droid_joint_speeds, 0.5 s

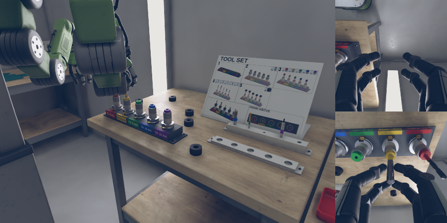R joints -53 20 23 80 106 149 76, 432 183 163, 26 0 -97, 0 100 0, 12, tips 18 -15 146, 18 13 147, -18 8 145, -18 -8 145. L joints 47 -21 63 82 113 163 -27, 360 457 160, 14 0 -99, 0 100 0, 42, tips 18 29 146, 18 -29 146, -18 -29 147, -18 29 147. Torso joints 742. Base. Camera -162 -595 425, 68 63 -38, 66 -75 -4

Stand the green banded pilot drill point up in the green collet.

[0.00, -0.01, 0.10, -0.04, -0.10, 0.12, -0.11, 0.83, 0.000, -0.008, 0.000, 0.000, 0.011, 0.000, 0.000, 0.018, 0.002, 0.000, -0.018, 0.002, 0.00, 0.00, 0.00, 0.00, 0.00, 0.00, 0.00, 0.66, 0.000, 0.000, 0.000, 0.000, 0.000, 0.000, 0.000, 0.000, 0.000, 0.000, 0.000, 0.000, 0.000, 0.000, 0.000, 0.000]
